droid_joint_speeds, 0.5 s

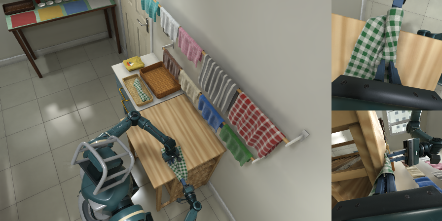R joints 33 40 -54 79 150 -56 162, 466 -73 6, 7 100 -1, -3 1 100, 4. L joints 81 27 -90 96 85 -77 -22, 457 45 25, 1 -17 -99, -100 1 -1, 12. Torso joints 299. Base. Camera 76 -468 1510, 30 50 -81, 88 -48 3

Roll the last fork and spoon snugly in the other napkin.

[-0.01, 0.01, 0.00, 0.02, 0.00, 0.02, 0.01, 0.96, -0.01, 0.00, -0.01, -0.01, -0.01, 0.01, 0.00, 0.89, 0.000, 0.000, 0.000, 0.000]
